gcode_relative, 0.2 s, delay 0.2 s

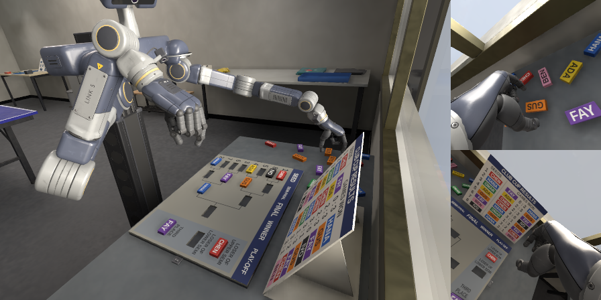R 399 -354 334, 0 1 -100, 100 -1 0, 17, tips 15 24 124, 15 69 125, 7 43 74, -10 40 66, -22 39 60. L 743 238 52, 0 0 -100, -99 -11 0, 45, tips 15 -5 125, 15 -88 126, 6 -43 74, -10 -40 66, -21 -39 59. Base. Camera 654 -786 546, -33 84 -44, 94 33 -7

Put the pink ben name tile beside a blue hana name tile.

T1 G91 G1 X0.2 Y1.4 Z0.4 A0.0 B0.0 C0.0 S17.3
T2 G91 G1 X0.3 Y0.6 Z-0.4 A-0.2 B0.0 C0.0 S45.9
M100 (base) 13.8 32.9 -3.9
